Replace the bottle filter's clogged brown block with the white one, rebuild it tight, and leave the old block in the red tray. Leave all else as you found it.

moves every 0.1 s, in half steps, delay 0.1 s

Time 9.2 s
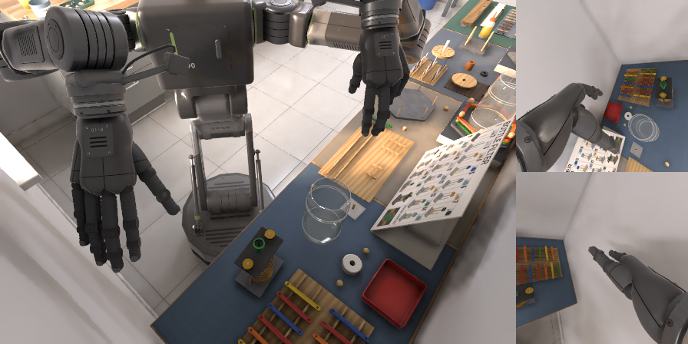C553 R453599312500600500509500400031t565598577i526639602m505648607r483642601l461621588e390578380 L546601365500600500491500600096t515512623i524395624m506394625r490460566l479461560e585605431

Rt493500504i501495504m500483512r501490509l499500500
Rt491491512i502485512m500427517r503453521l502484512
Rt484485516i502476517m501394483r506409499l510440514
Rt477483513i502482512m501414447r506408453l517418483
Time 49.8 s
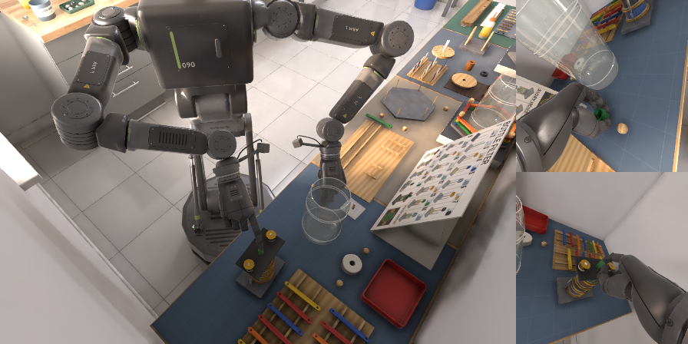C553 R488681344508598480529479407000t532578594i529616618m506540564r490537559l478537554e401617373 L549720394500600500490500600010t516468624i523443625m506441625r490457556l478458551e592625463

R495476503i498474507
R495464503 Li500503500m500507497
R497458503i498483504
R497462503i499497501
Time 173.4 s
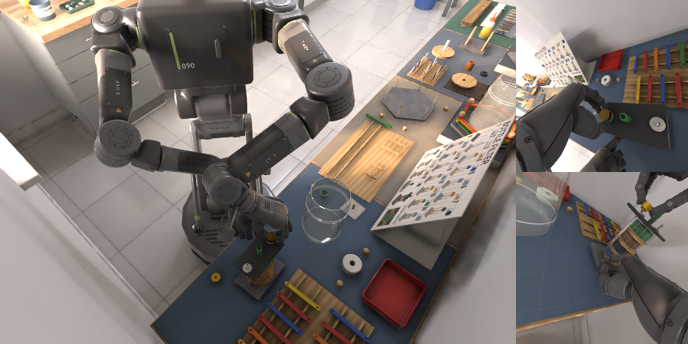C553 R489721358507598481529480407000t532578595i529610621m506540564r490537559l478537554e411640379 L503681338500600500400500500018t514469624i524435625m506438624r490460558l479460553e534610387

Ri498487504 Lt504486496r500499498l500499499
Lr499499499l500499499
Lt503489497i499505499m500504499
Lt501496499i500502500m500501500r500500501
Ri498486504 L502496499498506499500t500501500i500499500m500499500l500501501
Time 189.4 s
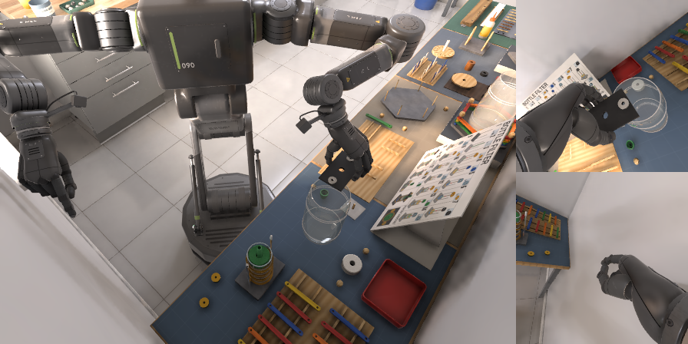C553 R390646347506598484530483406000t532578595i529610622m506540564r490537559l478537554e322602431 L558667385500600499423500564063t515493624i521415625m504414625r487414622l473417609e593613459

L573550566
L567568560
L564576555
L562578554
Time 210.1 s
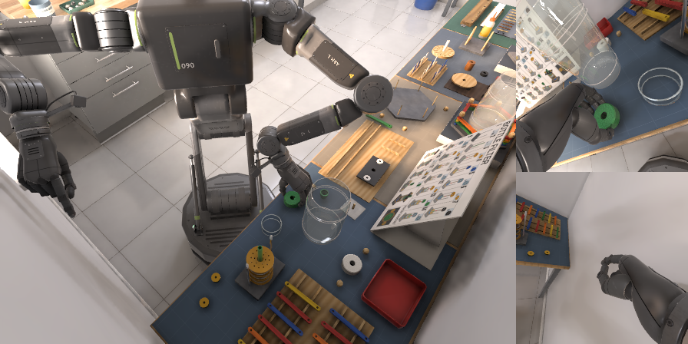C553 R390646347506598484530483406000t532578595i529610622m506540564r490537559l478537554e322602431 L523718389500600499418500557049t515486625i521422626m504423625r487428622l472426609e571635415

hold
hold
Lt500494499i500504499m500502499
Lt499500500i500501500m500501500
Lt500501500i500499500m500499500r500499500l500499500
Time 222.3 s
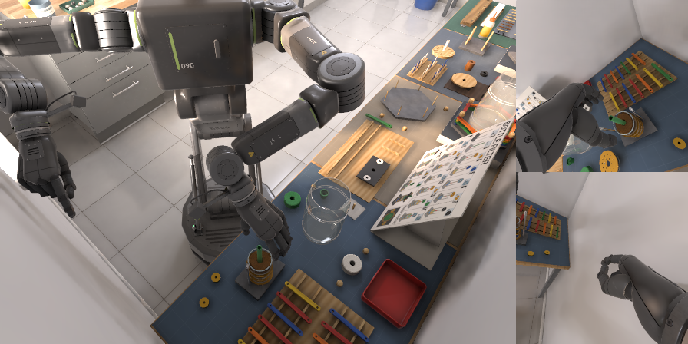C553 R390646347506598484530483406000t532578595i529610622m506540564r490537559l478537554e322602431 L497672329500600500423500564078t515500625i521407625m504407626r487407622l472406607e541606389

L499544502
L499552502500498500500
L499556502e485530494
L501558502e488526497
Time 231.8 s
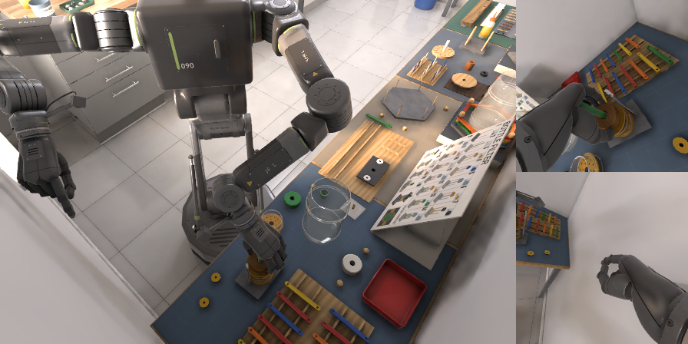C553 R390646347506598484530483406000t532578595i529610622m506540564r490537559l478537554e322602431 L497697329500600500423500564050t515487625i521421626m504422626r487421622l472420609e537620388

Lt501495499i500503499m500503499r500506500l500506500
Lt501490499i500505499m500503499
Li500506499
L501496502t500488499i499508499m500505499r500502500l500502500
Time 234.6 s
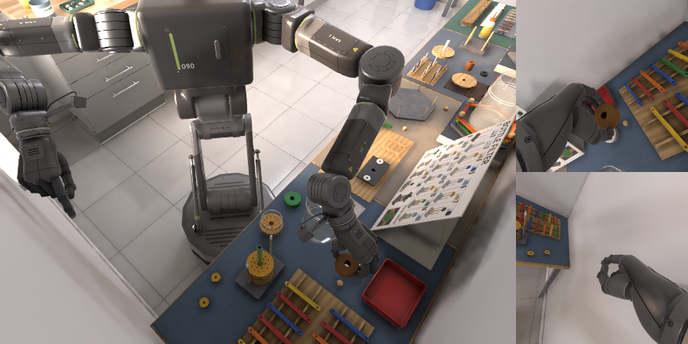C553 R390646347506598484530483406000t532578595i529610622m506540564r490537559l478537554e322601431 L554688321500600500427500568048t515486624i521422625m503424625r487430622l472427609e568613407

L598550489500502500500
L598548489500504500500
L594544488
L588542489498502499500
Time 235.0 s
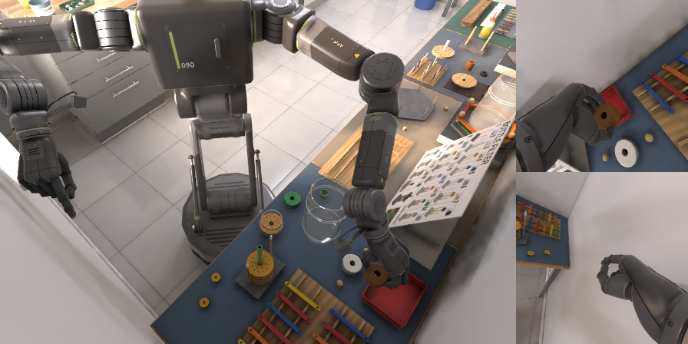C553 R390646347506599484530483406000t532578595i529610622m506540564r490537559l478537554e322601431 L574698318500600500428499570048t515486624i521422625m503424625r487430622l472427609e569620408

L569532492
L547522494
L519508497t499488498i500508499
L506500500
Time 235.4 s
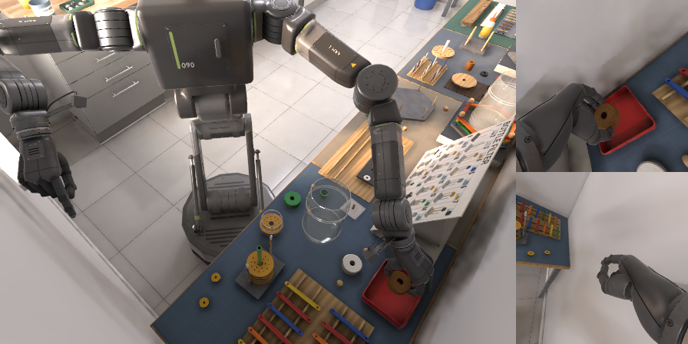C553 R390646347505598484530483406000t532578595i529610622m506540564r490537559l478537554e322601431 L587704316500600500429500570048t515486624i521422625m503424625r487430622l472427609e566625407

hold
hold
hold
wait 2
L498496501
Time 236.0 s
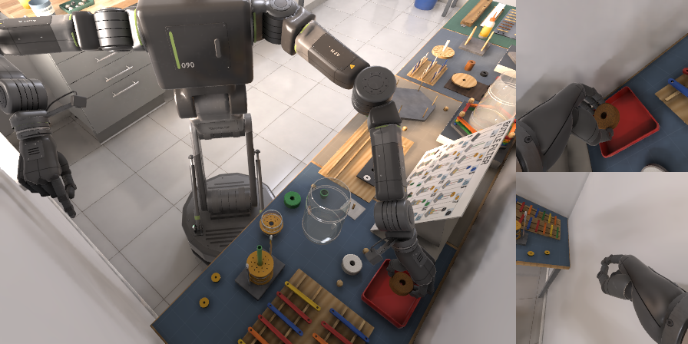C553 R390646347505598484530483406000t532578595i529610622m506540564r490537559l478537554e322601431 L588704316500600500429500570048t514486624i521422625m503424625r487430622l472427609e566625407

L498496501500502500500
hold
Lt501488499
L499498502
hold
L498506501
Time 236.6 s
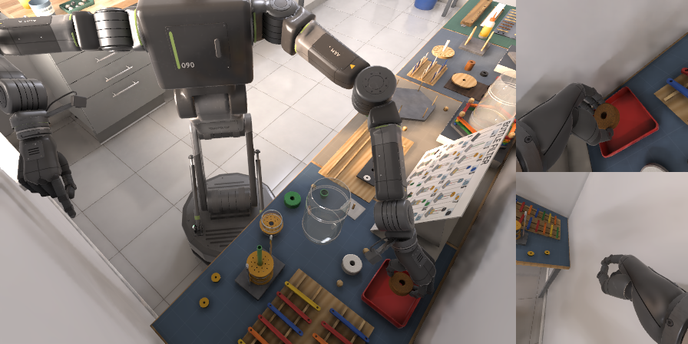C553 R390646347505598484530483406000t532578595i529610622m506540564r490537559l478537554e322601431 L587704316500600500429500571048t514486624i521422625m503424625r487430622l472427609e566625407

L495520503e491504489
L495538503e484518489
L498550501e476532487
L499552502
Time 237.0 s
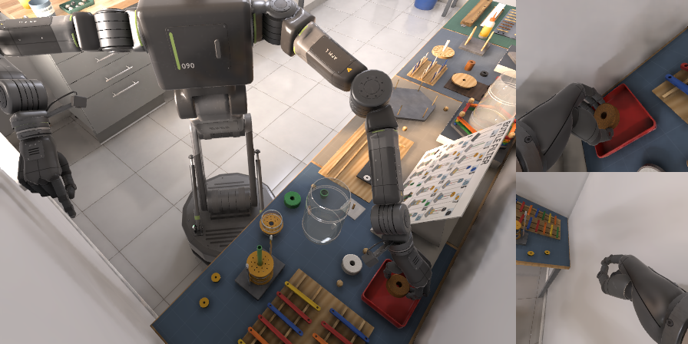C553 R390646347505598484530483406000t532578595i529610622m506540564r490537559l478537554e322602431 L586711316500600500429500571048t514486624i521422625m503424625r487430622l472427609e564628405

L499538502
L499520502
L499506502
hold
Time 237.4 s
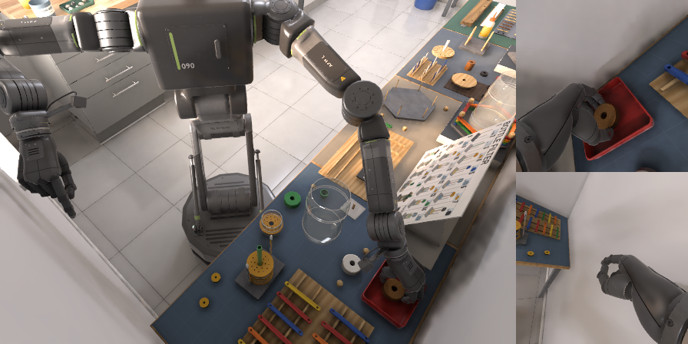C553 R390646347505598484530483406000t532578595i529610622m506540564r490537559l478537554e322602431 L586717316500600500429500571048t514486624i521422625m503424625r487430622l472427609e560633404

hold
Lt502488499
Lt502491500i500506500m500503500
Lt500497500i500502500m500501500
Lt499500500i500499500m500499500r500499500l500499500
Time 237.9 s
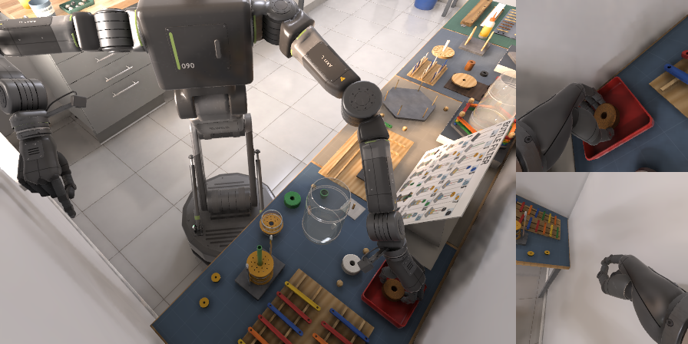C553 R390646347505598484530483406000t532578595i529610622m506540564r490537559l478537554e322602431 L586717316500600500429500571048t515486625i521422625m503424625r487430622l472427609e560633404

Lt499501500i500499500m500499500r500498500l500498500
L499496502500498500500t499502500i500498500m500498500r500497500l500497500
L499486502t500502500i500498500m500497500r500497500l500497500
L499470502t500505500i500494500m500493500r500493500l500493500
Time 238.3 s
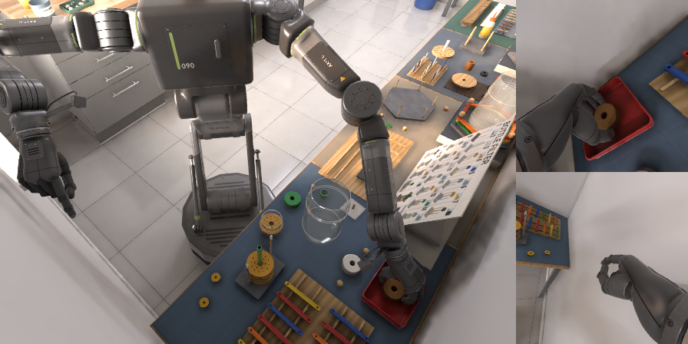C553 R390646347505598484530483406000t532578595i529610622m506540564r490537559l478537554e322602431 L586717316500600500429500570052t514488625i521420625m503422626r487427622l472425609e561632404

L499448504500496500500t500507500i500492500m500490500r500485500l500485500
L492436508500490500500t501506500r500486500
L484446514500478500500m501495500l501492499
L476468518500468500500t501501500
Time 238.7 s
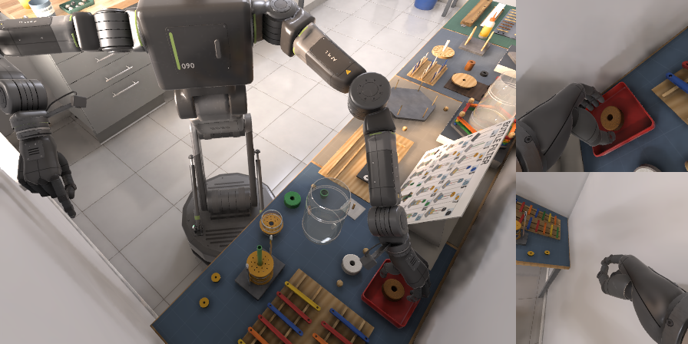C553 R390646347505598484530483406000t532578595i529610622m506540564r490537559l478537554e322602431 L585707317500600500425500567067t514494625i521412626m503412626r487413622l472410609e566625406

L474484520500462500500e494484492
L471492521500460500500e487488486
L471496521500460500500
L473496522500460500500
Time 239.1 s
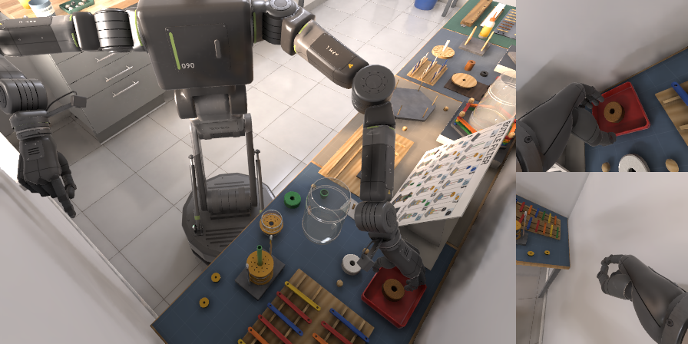C553 R390646347505598484530483406000t532578595i529610622m506540564r490537559l478537554e322602431 L580704321500600499411500545068t515495625i521412625m504411626r487411622l473410609e564623404

L473496522500460500500
L473498524502460501500
L473500522502460501500
L473502522500462500500
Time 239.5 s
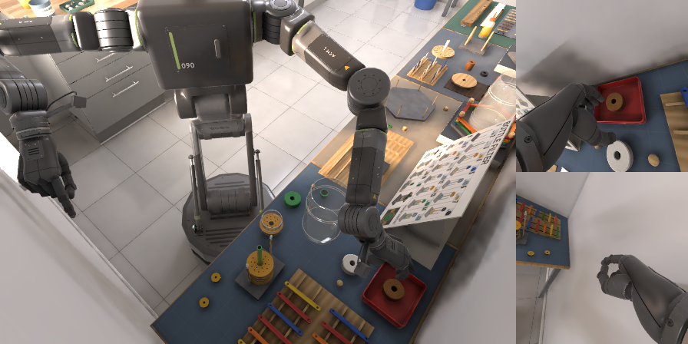C553 R390646347505598484530483406000t532578595i529610622m506540564r490537559l478537554e322602431 L575704325500600500402500519068t515495625i521412625m504411626r487411622l473410609e560624401

L473504522500462500500
L471504521500460500500
L473504522500460500500e472508482
L473504522500460500500e471506484
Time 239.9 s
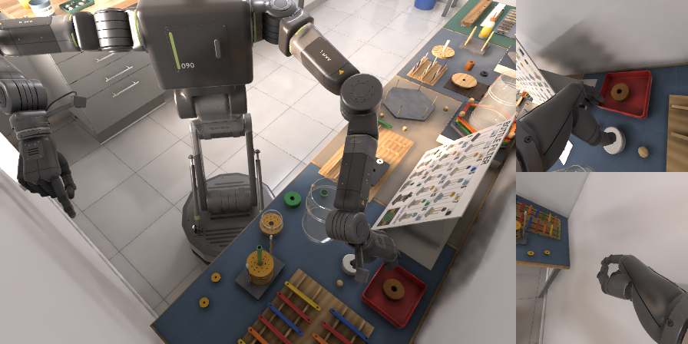C553 R390646347505598484530483406000t532578595i529610622m506540564r490537559l478537554e322602431 L569705329501600499400500491068t515495625i521412625m504411626r487411622l473410609e555626398

L476504520500462500500
L474506520499462502500
L476506518500466500500
L483504516502472501500
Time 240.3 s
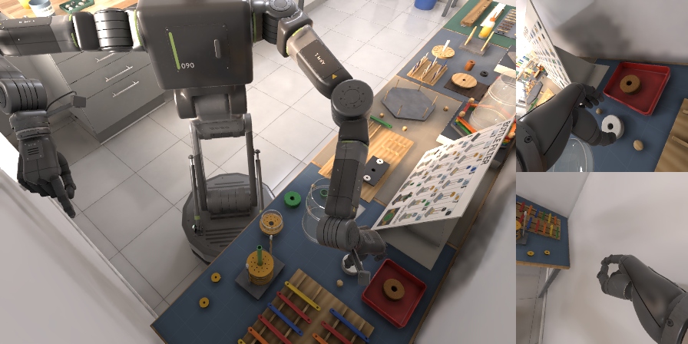C553 R390646347506598484530483406000t532578595i529610622m506540564r490537559l478537554e322602431 L564707333500600499406500465068t515495625i521412625m504411626r487411622l473410609e550628396

L491502510502484501500
hold
L499498502
hold
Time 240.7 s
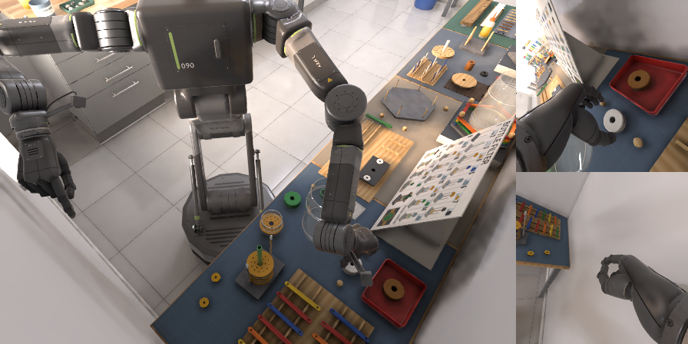C553 R390646347506598484530483406000t532578595i529610622m506540564r490537559l478537554e322602431 L562707334500600500410500456068t515495625i521412625m504411626r487411622l473410609e549629395

hold
L501512504
L498526506
L498538506
L499540504
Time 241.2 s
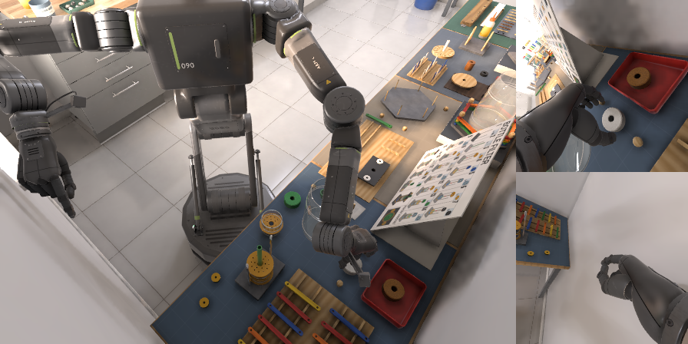C553 R390646347506598484530483406000t532578595i529610622m506540564r490537559l478537554e322602431 L561712335500600500410500456068t515495625i521412625m504411626r487411622l473410609e547632395

L501536504
L501528504498500499500
L503514503
hold
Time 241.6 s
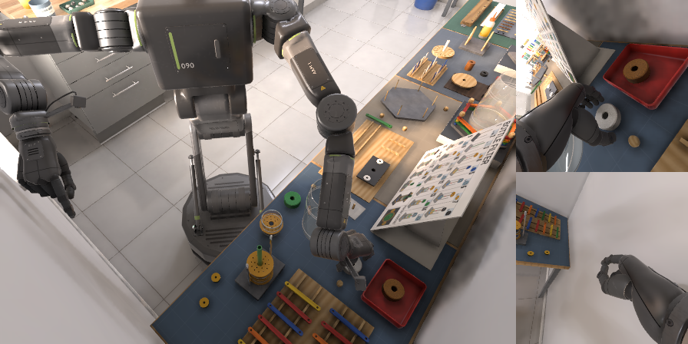C553 R390646347506598484530483406000t532578595i529610622m506540564r490537559l478537554e322602431 L562718335500600500410500456068t515495625i521412625m504411626r487411622l473410609e544636395

hold
L499498502
hold
Lt500495500i500505500m500506500r500505499l500505500
Lt500489500i500511500m500511500r500510499l500510500
Lt500489500i500511500m500511500r500511500l500509500
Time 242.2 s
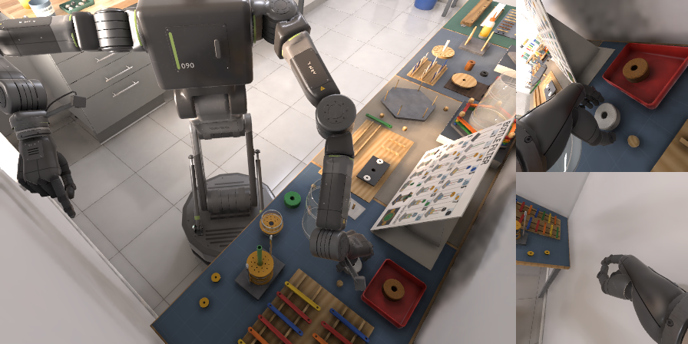C553 R390646347506598484530483406000t532578595i529610622m506540564r490537559l478537554e322602431 L561718335500600500410500456059t515491625i521416626m504416626r487416621l473416611e544636395

Lt500497500i500501500m500501500r500505500l499504499
Lt500494499i500503499m500501499r500505500l499502499
Lt500489498i500505499m500501499
Lm500504499l500503500
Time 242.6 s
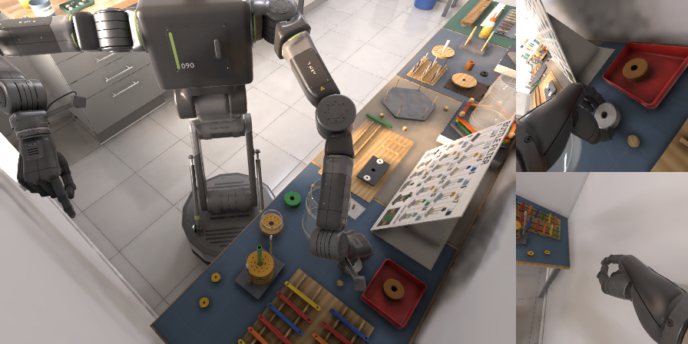C553 R390646347506598484530483406000t532578595i529610622m506540564r490537559l478537554e322602431 L561718335500600500410500456049t515484624i521420625m504421625r487424621l472422609e544636395

Lt501490499i499508500m500504500r500503500l500503500
Li499509499
Lt501490499r500502500l500502500
L502492501
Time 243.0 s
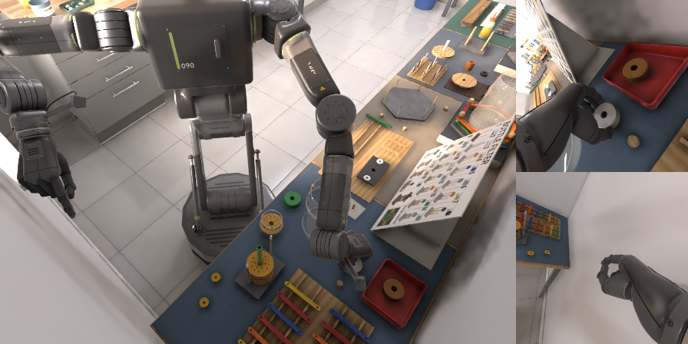C553 R390646347506598484530483406000t532578595i529610622m506540564r490537559l478537554e322602431 L561718335500600500410500456047t515484624i521421625m504423625r487427621l472425609e544636395

L502480501
L501462502
L501446502e530460504
L501436502
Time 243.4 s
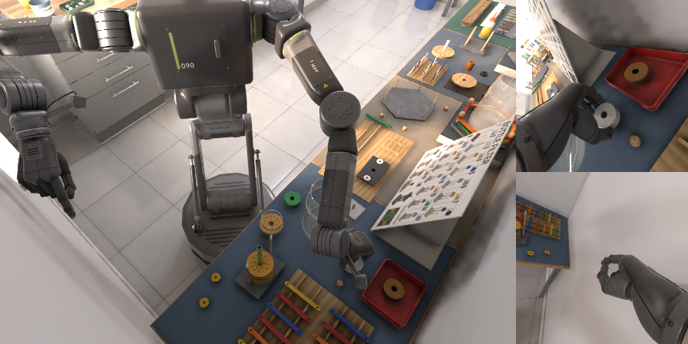C553 R390646347506598484530483406000t532578595i529610622m506540564r490537559l478537554e322602431 L561712335500600499410500456047t515484624i521421625m504423625r487427621l472425609e548631396

L501434502
L501434504
L501436502
L499434502
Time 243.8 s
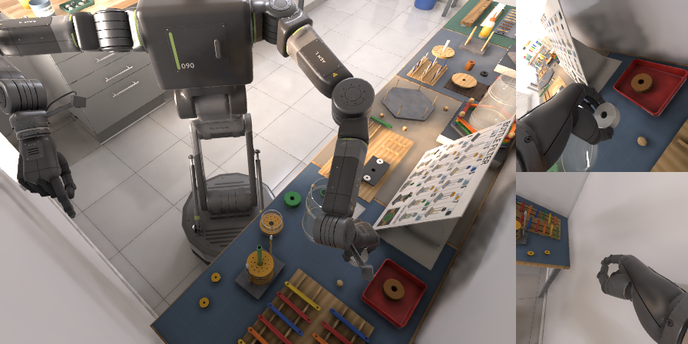C553 R390646347506598484530483406000t532578595i529610622m506540564r490537559l478537554e322602431 L561699335500600499410500456047t515484624i521421625m504423625r487427621l472425609e553624397

L498432501500502500500
L485424500500508500500e515452504
L467412499500518500500
L447408498502526501500
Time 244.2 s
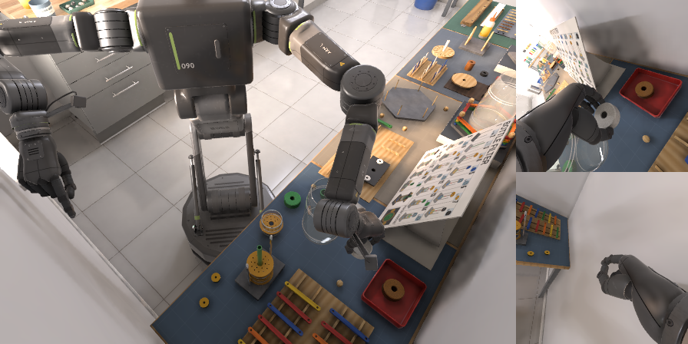C553 R390646347505598484530483406000t532578595i529610622m506540564r490537559l478537554e322602431 L558684335501600499408500461047t515484624i521421625m504423625r487427621l472425609e557615398

L437412497502532501500
L429430495500536500500
L425454494500538500500
L423478494500540500500e484484489
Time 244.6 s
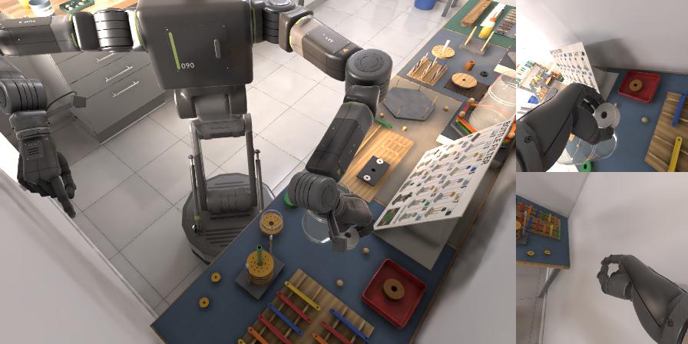C553 R390646347506598484530483406000t532578595i529610622m506540564r490537559l478537554e322602431 L544670334501600499401501484047t515484624i521421625m504423625r487427621l472425609e557607397

L423490494499540502500e478486488
L422496495499540502500e480488488
L424498496502540501500
L422496495500540500500
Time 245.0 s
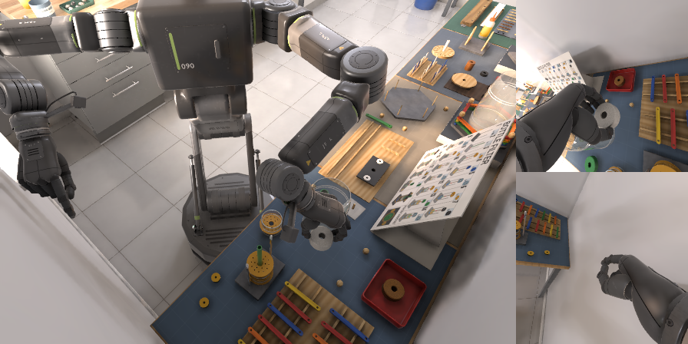C553 R390646347506598484530483406000t532578595i529610622m506540564r490537559l478537554e322602431 L527669332501600500401501516047t515484624i521421625m504423625r487427621l472425609e553605395

L423496494499540502500
L423496494499540502500
L425498494500540500500e471492486
L422498495500540500500
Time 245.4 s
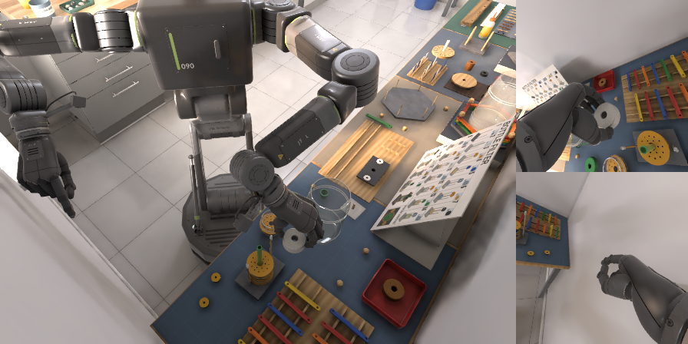C553 R390646347506598484530483406000t532578595i529610622m506540564r490537559l478537554e322602431 L513669330500600500408500539047t515484624i521421625m504423625r487427621l472425609e547605392

L425500494500538500500
L431502496499536502500
L447504498499528502500
L467502499499520502500
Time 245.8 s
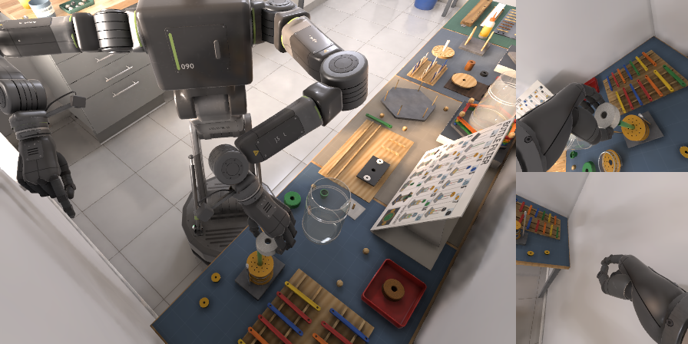C553 R390646347506598484530483406000t532578595i529610622m506540564r490537559l478537554e322602431 L498670329500600500421500562047t515484624i521421625m504423625r487427621l472425609e542605390

L485500500
hold
hold
hold
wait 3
